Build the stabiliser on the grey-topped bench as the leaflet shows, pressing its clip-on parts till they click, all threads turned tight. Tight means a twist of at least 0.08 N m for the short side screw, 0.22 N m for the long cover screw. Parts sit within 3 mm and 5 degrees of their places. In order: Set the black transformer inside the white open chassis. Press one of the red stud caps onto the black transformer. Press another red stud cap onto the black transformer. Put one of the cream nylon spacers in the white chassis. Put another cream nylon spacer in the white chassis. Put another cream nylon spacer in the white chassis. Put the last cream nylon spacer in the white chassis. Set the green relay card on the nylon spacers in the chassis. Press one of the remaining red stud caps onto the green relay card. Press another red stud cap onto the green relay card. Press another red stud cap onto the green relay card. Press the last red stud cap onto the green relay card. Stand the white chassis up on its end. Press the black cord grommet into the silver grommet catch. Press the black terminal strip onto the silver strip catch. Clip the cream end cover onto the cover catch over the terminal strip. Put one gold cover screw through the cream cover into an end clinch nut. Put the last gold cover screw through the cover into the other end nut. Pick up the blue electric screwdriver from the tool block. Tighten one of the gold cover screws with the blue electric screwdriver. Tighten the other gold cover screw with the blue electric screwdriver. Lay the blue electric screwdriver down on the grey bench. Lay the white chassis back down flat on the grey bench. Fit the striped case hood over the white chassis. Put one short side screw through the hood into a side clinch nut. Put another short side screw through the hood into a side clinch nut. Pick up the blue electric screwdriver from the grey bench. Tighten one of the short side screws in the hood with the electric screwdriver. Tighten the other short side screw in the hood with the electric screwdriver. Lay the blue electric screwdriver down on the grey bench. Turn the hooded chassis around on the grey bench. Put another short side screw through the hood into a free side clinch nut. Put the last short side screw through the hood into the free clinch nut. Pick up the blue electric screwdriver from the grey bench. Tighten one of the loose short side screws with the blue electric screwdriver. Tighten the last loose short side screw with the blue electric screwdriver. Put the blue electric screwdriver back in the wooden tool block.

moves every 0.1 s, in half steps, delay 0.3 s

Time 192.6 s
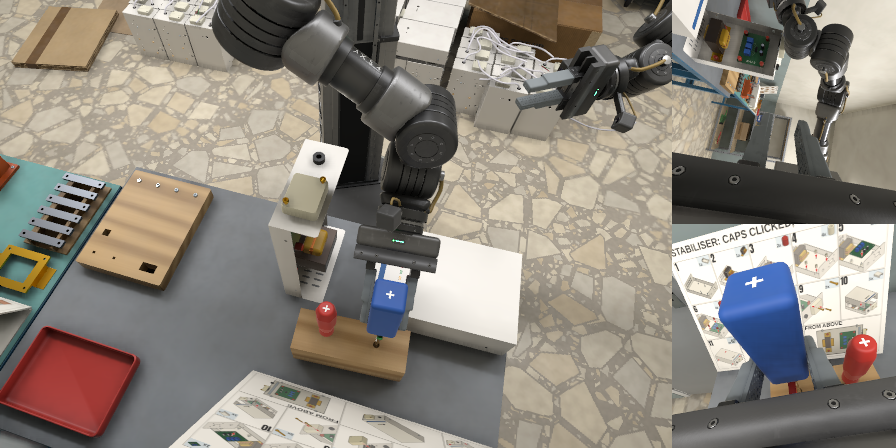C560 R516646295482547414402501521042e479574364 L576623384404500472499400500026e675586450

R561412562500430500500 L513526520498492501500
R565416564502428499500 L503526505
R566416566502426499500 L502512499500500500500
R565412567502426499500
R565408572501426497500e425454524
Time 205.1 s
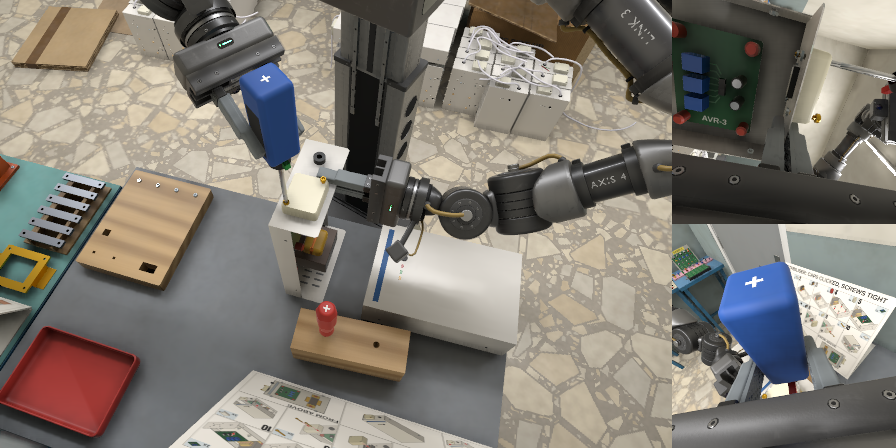C560 R484595331552548429420500440042e400529407 L493633349404500530500400500003e610591329

R502490503497488499500
R501496504500488500500
R501496504500490500500
R501492504500492500500
hold
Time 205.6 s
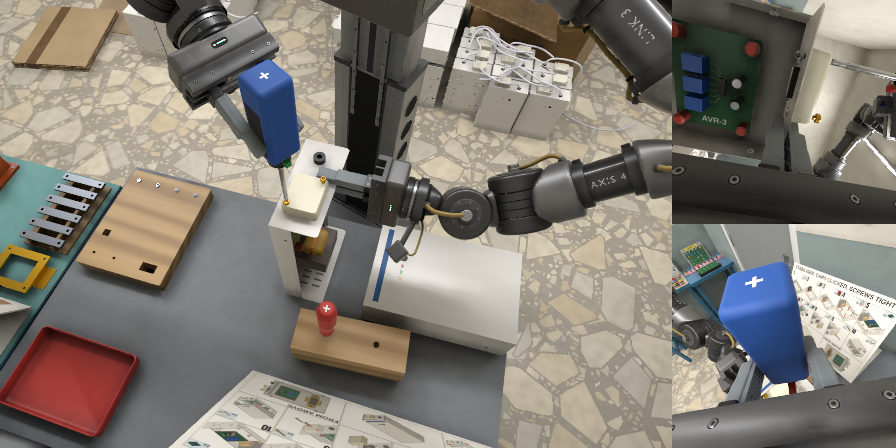C560 R484593331558547434425500434042e397530407 L493633349404500530500400500003e610591329

hold
hold
hold
hold
hold
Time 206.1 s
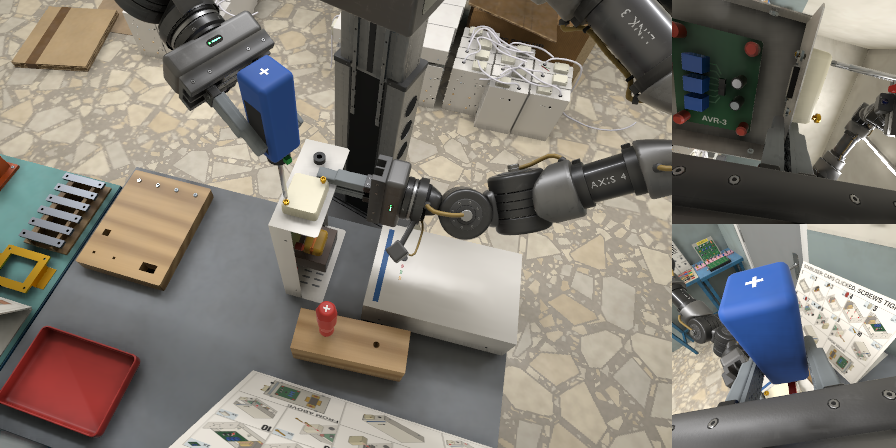C560 R484593331562548437429500430042e396531408 L493633349404500530500400500003e610591329

hold
hold
R512478511499498498500e509480506
R527460523499494498500
R554462541500488500500
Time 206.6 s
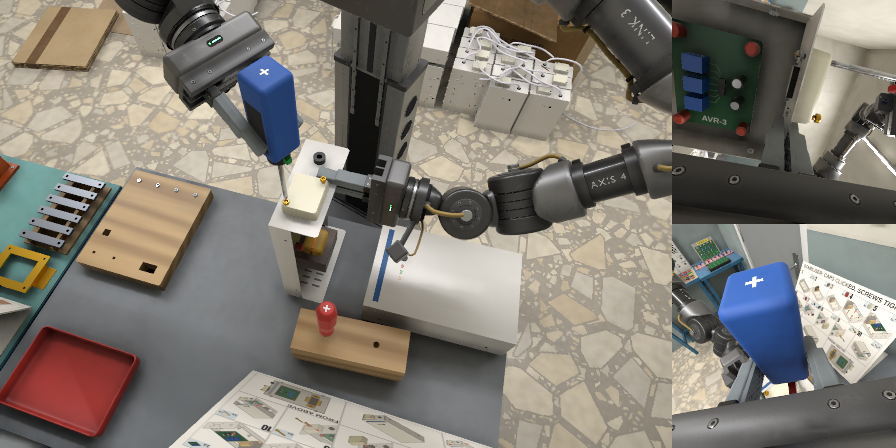C560 R484593331562548437429500430042e396531408 L493633349404500530500400500003e610591329

R572480553500484500500
R560508542498488501500
R530530523500494500500
R507526507
hold
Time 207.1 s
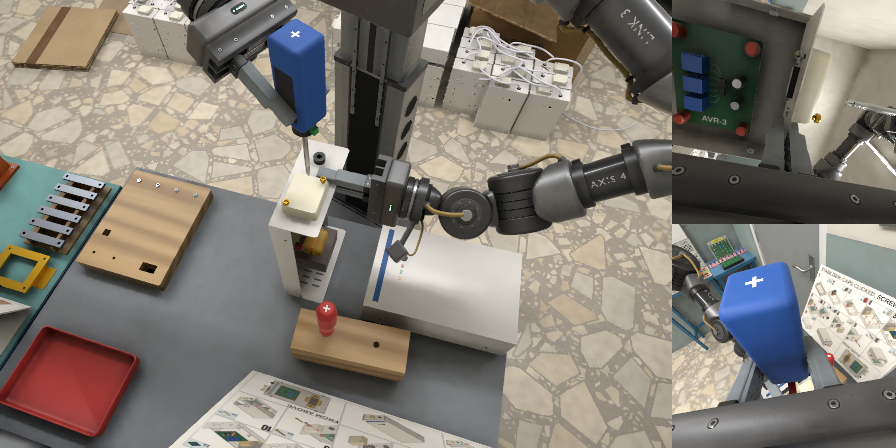C560 R494587338566547442434501425042e400525409 L493633349404500529500400500003e610592329

hold
hold
R497504499497498499500
R492510496e493510497
R492510498
